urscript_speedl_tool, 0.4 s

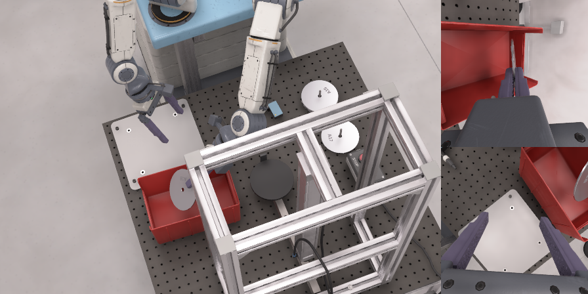R -252 1668 886, 36 92 -16, -41 0 -91, 80. L -195 1676 723, -61 74 -27, -68 -67 -30, 2. Camera 1850, -7 90 44, 100 7 0

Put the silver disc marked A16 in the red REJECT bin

speedl(in_tool([0.000, 0.000, 0.000, 0.00, 0.00, 0.00]), a=5) # right
rq_move(0) # right
speedl(in_tool([-0.009, -0.053, 0.145, 0.00, 0.00, 0.00]), a=5) # left
rq_move(255) # left
